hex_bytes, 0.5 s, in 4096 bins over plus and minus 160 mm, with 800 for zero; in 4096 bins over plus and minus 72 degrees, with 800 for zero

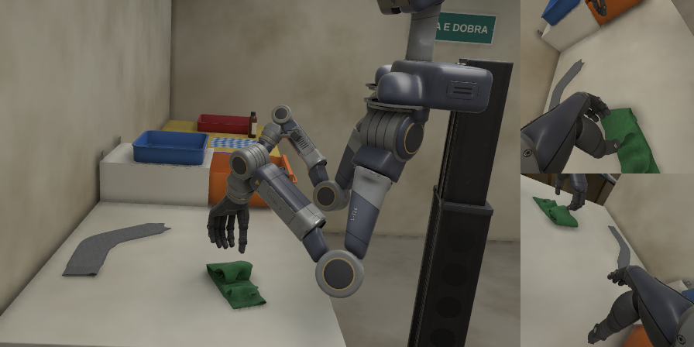R 8 442 1462, 0 100 0, -79 0 -61, 96, tips 15 -12 123, 21 105 124, 4 106 126, -13 107 122, -28 104 102. L -27 478 1077, 10 98 -18, 49 -21 -85, 48, tips 15 -15 125, 21 -79 125, 4 -79 126, -12 -79 122, -28 -81 109. Base. Camera 1374, 2 27 96, 100 -7 0

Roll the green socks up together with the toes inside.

7FD8028028008008000008008008008008008008008008008008008008008008007F75BEA2C6F57849BD7BD800800800800800800800800800800800800800800800800800800
